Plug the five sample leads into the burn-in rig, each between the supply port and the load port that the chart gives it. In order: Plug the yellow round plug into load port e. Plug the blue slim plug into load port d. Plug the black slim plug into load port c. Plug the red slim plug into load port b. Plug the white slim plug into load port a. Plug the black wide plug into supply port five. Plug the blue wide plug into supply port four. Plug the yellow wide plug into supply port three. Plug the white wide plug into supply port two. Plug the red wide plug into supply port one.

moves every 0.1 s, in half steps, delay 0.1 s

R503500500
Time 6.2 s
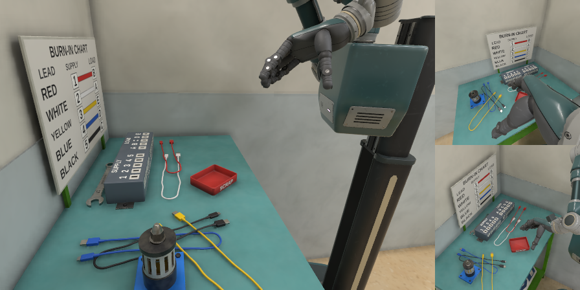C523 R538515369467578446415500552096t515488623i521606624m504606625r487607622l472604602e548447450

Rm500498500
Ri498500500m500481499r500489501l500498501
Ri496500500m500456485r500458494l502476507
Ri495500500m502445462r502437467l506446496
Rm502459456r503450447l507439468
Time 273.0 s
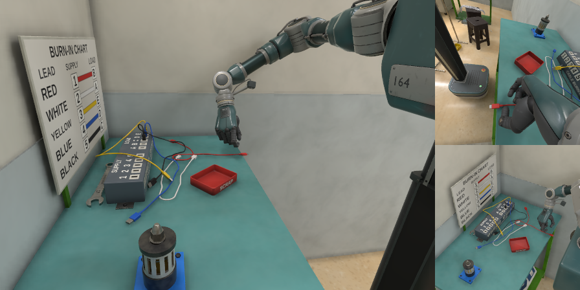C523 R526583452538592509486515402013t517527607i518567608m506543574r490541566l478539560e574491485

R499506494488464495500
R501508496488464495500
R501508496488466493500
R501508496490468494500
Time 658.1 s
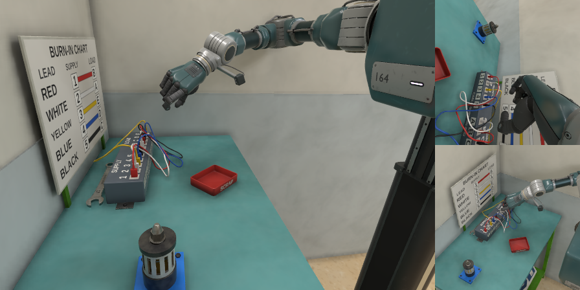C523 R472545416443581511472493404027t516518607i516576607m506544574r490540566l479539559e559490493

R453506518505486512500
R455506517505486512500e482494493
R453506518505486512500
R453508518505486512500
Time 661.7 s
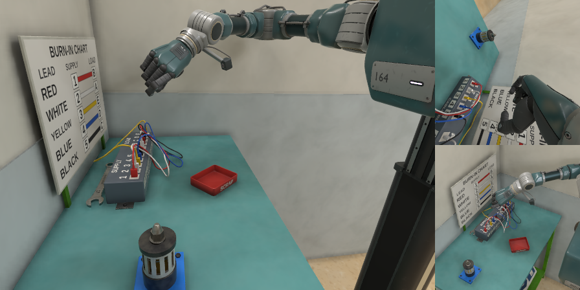C523 R464532401436576506491500400027t516518607i516576607m506544574r490540566l479539559e546484486

done
